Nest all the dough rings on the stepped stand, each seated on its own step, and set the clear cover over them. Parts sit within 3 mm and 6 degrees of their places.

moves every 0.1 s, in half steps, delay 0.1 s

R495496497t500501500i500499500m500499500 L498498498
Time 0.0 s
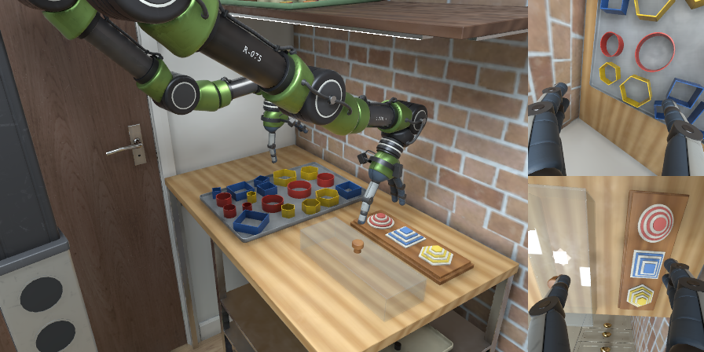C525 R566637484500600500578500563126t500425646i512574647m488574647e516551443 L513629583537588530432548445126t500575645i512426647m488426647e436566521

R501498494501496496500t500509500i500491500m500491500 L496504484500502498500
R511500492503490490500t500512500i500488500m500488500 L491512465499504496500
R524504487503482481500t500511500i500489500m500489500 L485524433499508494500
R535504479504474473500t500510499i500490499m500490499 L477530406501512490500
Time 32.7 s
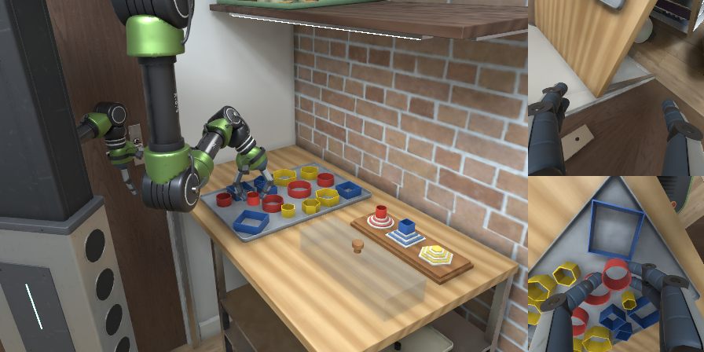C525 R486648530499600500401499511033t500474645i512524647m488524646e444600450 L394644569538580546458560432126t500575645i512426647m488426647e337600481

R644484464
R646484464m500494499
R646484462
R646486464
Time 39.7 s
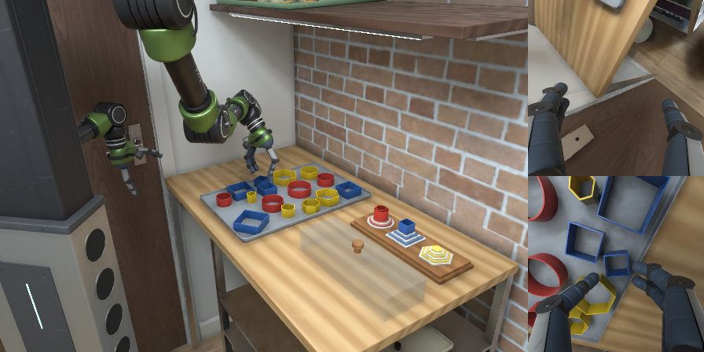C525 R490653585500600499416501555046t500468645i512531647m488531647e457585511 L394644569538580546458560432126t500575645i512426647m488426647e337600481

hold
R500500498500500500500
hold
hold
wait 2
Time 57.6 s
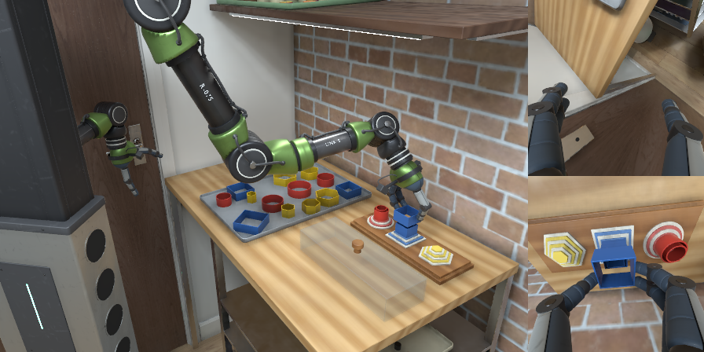C525 R587644490523596514451500587046t500469645i512531647m488531647e483592472 L394644569538580546458560432126t500575645i512426647m488426647e337600481

R498546500
R498550500
R498544498
R498532498
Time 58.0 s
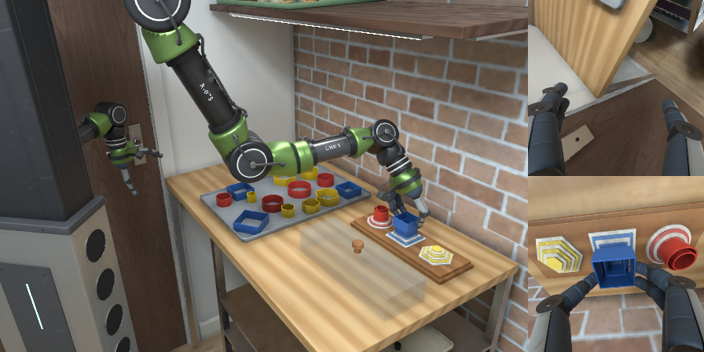C525 R587649490523596514451500587046t500469645i512531647m488531647e483592472 L394644569538580546458560432126t500575645i512426647m488426647e337600481

R498518498
hold
hold
hold
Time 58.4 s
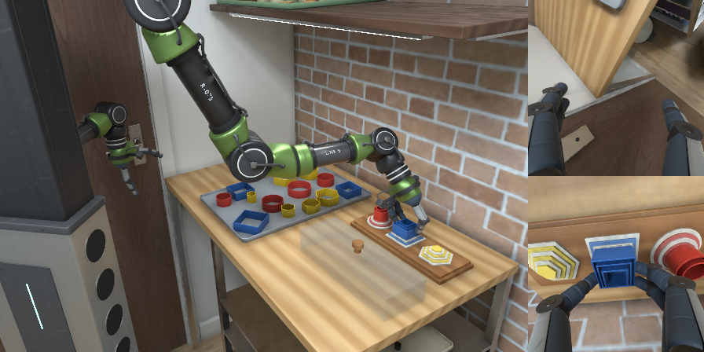C525 R587654490523596514451500587046t500469645i512531647m488531647e483592472 L394644569538580546458560432126t500575645i512426647m488426647e337600481

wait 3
R498496498t500504499i500496499m500496499
Rt500501500i500499500m500499500
R498494498t500499500i500502500m500502500
R496490499t500497500i500503500m500503500
R496470501t500496500i500504500m500504500
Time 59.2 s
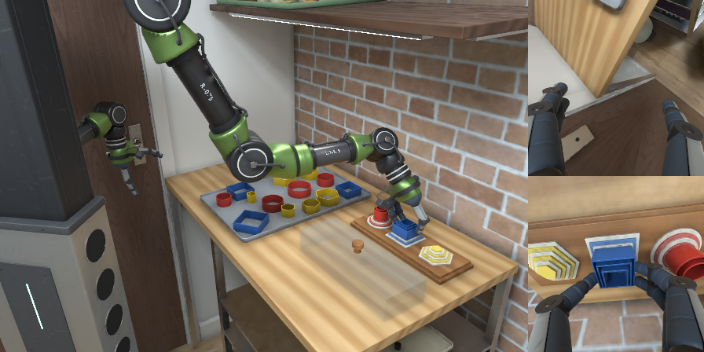C525 R587654490523596514451500587049t500467645i512532647m488533647e483592472 L394644569538580546458560432126t500575645i512426647m488426647e337600481

R493448507t500492500i500508500m500508500
R483434535t500487500i500513500m500513500
R467434569
R453454601t500492500
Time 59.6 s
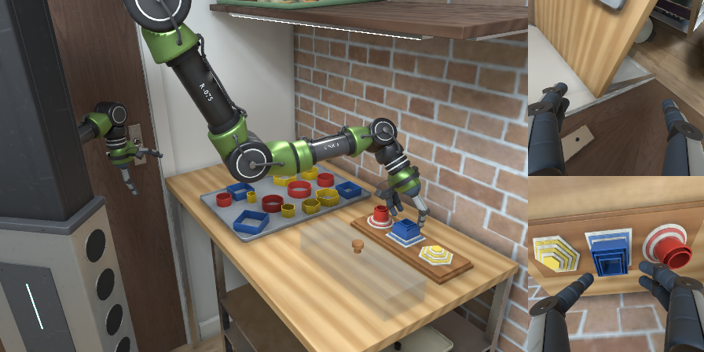C525 R586647493523596514451500587068t500457645i512542647m488542647e482592472 L394644569538580546458560432126t500575645i512426647m488426647e337600481

R444476621
R439494630
R438502634
R438506634
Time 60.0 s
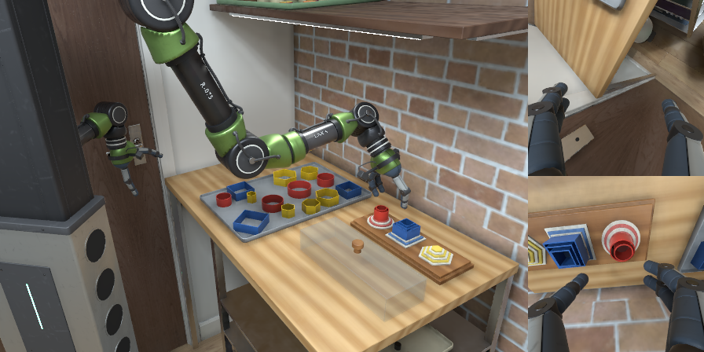C525 R578643511524596513451500587078t500452645i512546647m488547647e480592477 L394644569538580546458560432126t500575645i512426647m488426647e337600481

R438506634
R438506634
R438506636
R436510636
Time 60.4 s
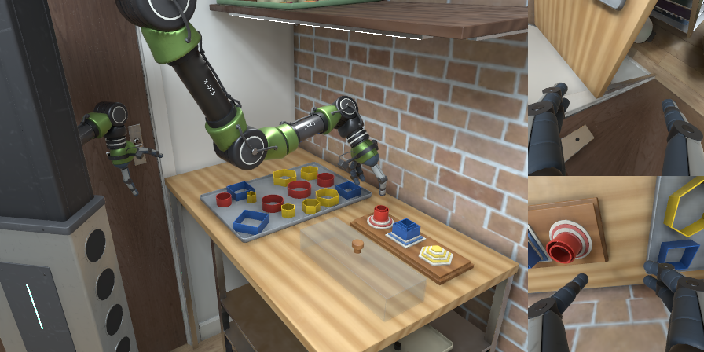C525 R569644533524596513451500587078t500452645i512546647m488547647e479591485 L394644569538580546458560432126t500575645i512426647m488426647e337600481

R440514633
R444528619500498500500
R453538597
R467544565
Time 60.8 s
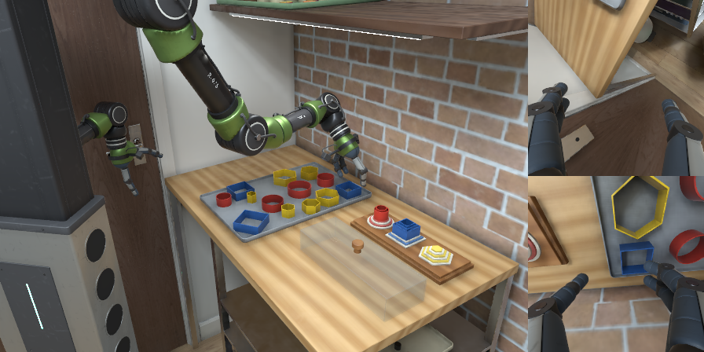C525 R560647553524596513451500587078t500452645i512546647m488547647e480587496 L394644569538580546458560432126t500575645i512426647m488426647e337600481

R479540537
R490528516
hold
hold
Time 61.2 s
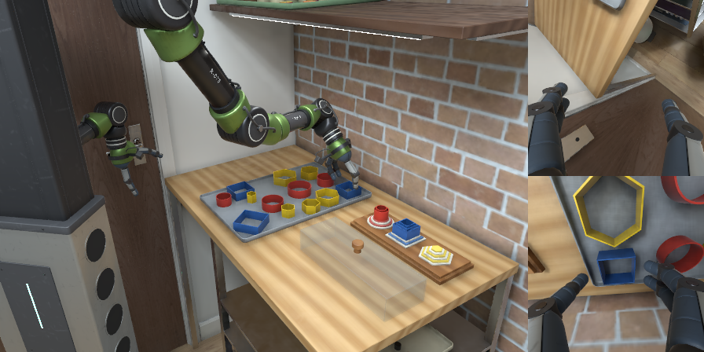C525 R557654560523596513450500587078t500452645i512546647m488547647e481583502 L394644569538580546458560432126t500575645i512426647m488426647e337600481

hold
hold
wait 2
R498514500t500505500i500495500m500495500
R498530500
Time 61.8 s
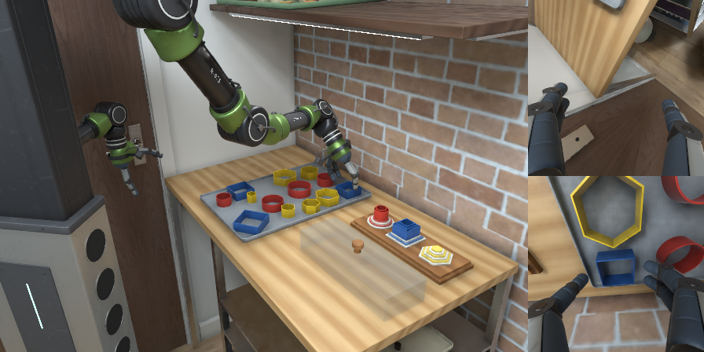C525 R557654560523596513450500587078t500452645i512546647m488547647e481583502 L394644569538580546458560432126t500575645i512426647m488426647e337600481

R498538500t500505500i500495500m500495500
R498536500t500505500i500495500m500495500
R498524500t500505500i500495500m500495500
Rt500505500i500495500m500495500
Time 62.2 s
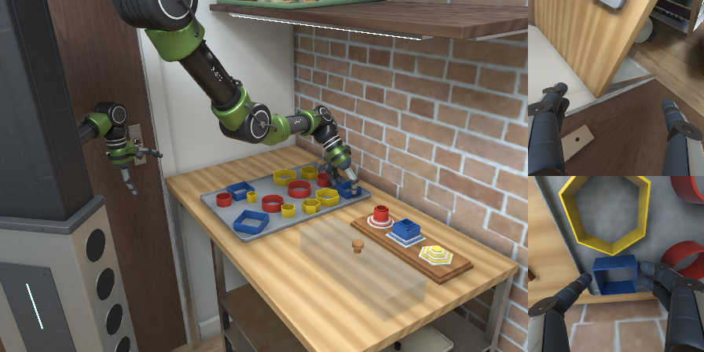C525 R557660560523596513450500587066t500458645i512540647m488541647e482582504 L394644569538580546458560432126t500575645i512426647m488426647e337600481

Rt500505500i500495500m500495500
Rt500505500i500495500m500495500
Rt500501500i500495500m500495500
R497494496t500503500i500498500m500498500
R498474498t500506499i500496499m500496499
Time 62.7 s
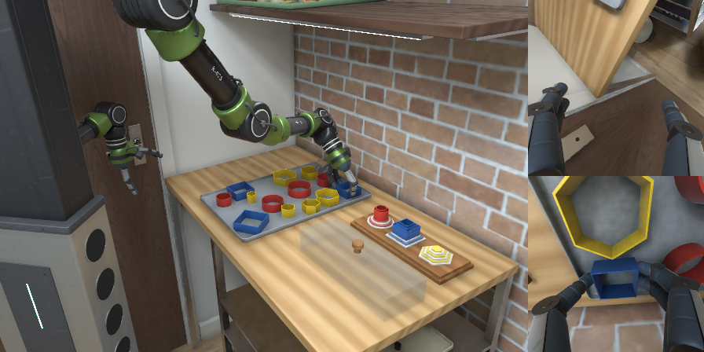C525 R557661560523596513450500587057t500461646i512536647m488536647e482581504 L394644569538580546458560432126t500575645i512426647m488426647e337600481

R499450496t500511498i500494499m500495499
R502428486m500494499
R508416467i500493499m500493499
R518422437
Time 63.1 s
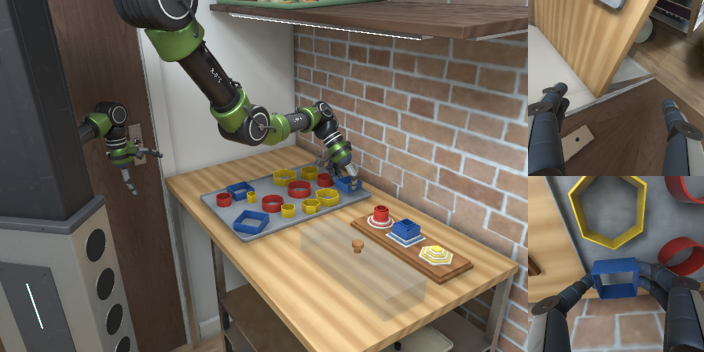C525 R557654559523596513450500587056t500463645i512536647m488536647e481583502 L394644569538580546458560432126t500575645i512426647m488426647e337600481

R528434407i500492499m500492499
R536452384
R541466371
R544474367
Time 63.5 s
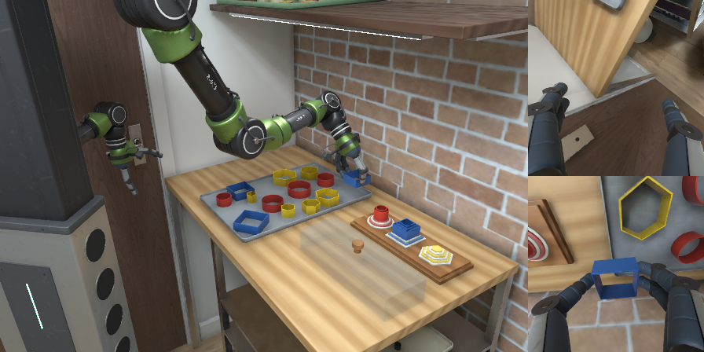C525 R562644546523596514450500587056t500463645i512536647m488536647e479588494 L394644569538580546458560432126t500575645i512426647m488426647e337600481

R544478365
R544480365
R542480365500502498500
R544480365
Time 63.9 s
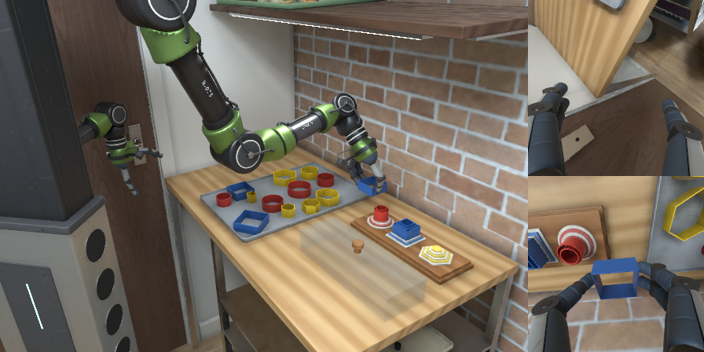C525 R569641525523596514450500587056t500463645i512536647m488536647e477592483 L394644569538580546458560432126t500575645i512426647m488426647e337600481

R544480363
R544482363
R542486365
R538500380
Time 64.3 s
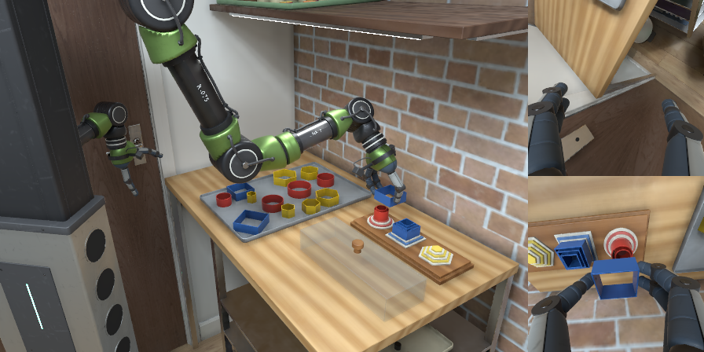C525 R576638504524596514451500587056t500463645i512536647m488536647e476594476 L394644569538580546458560432126t500575645i512426647m488426647e337600481

R530516397
R520528429
R510530456
R503522479
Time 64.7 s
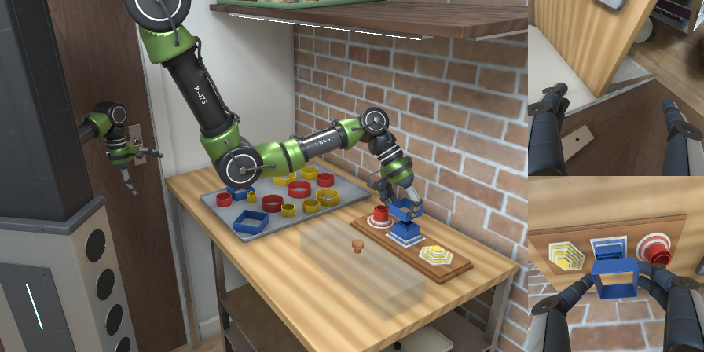C525 R581641489524596514451500587056t500463645i512536647m488536647e477595471 L394644569538580546458560432126t500575645i512426647m488426647e337600481

hold
hold
hold
hold
